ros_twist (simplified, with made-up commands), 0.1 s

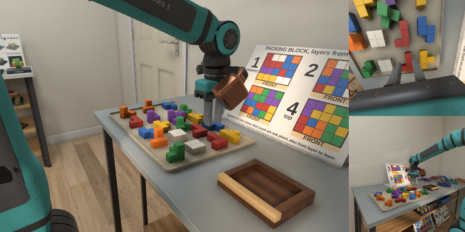R 510 -119 74, 0 1 -100, 98 -19 0, 29. Camera -19 -463 321, 68 64 -35, 68 -73 0

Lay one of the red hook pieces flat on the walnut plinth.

twist: {linear: {x: -0.004, y: -0.011, z: -0.007}, angular: {x: 0.00, y: 0.00, z: 0.00}}
gripper: {position: 0.029}
